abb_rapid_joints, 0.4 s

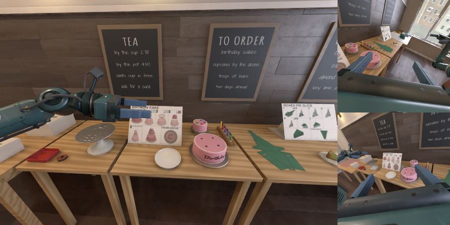R joints 7 56 67 124 -62 88 -7, 295 -365 498, 74 65 -14, 66 -75 4, 110. L joints 100 80 -80 124 -42 31 -29, 423 153 449, 43 -88 -18, -89 -45 9, 110. Torso joints 392. Base. Camera 118 18 576, 90 17 -40, 19 -98 0
T_ROB_R: MoveAbsJ [7.3,56.4,67.0,124.5,-61.6,87.7,-7.3], vmax, fine, tool0;
T_ROB_R: g_MoveTo 110.0;
T_ROB_L: MoveAbsJ [99.6,80.1,-79.7,124.5,-41.8,31.0,-29.0], vmax, fine, tool0;
T_ROB_L: g_MoveTo 110.0;
Set_torso [392.3];
Set_base [0.0,0.0,0.0];

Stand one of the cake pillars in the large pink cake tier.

T_ROB_R: MoveAbsJ [7.3,56.5,66.9,124.4,-61.7,87.6,-7.3], vmax, fine, tool0;
T_ROB_L: MoveAbsJ [99.6,80.1,-79.7,124.4,-41.7,31.0,-29.1], vmax, fine, tool0;
Set_base [90.2,18.6,-3.3];
